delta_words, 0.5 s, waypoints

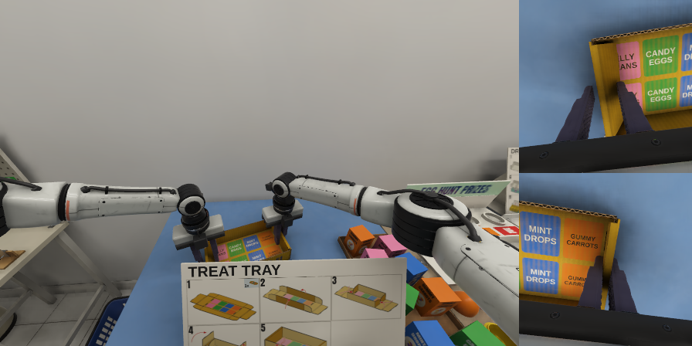R 75 560 412, 0 100 2, 94 0 34, 9. L -164 538 320, 2 100 0, 94 -2 34, 36. Base. Camera 1375, 0 54 84, 100 0 0

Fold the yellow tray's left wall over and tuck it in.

R right 1 down 15 near 2 tipaway 0 close 3 L left 3 down 3 tipaway 0 close 29 B500500500
